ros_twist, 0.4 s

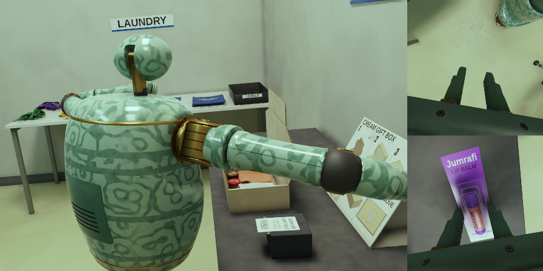R 351 -696 18, -1 1 -100, -74 -68 0, 38. L 348 353 198, 0 -1 -100, -100 0 0, 30. Base. Camera -579 -891 638, 67 69 -27, 70 -71 -8

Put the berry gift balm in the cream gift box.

right_twist: {linear: {x: 0.001, y: 0.000, z: 0.000}, angular: {x: 0.01, y: 0.00, z: 0.00}}
right_gripper: {position: 0.032}
left_twist: {linear: {x: 0.000, y: 0.000, z: 0.000}, angular: {x: 0.00, y: 0.00, z: 0.00}}
left_gripper: {position: 0.030}
cmd_vel: {linear: {x: 0.000, y: 0.000}, angular: {z: 0.000}}
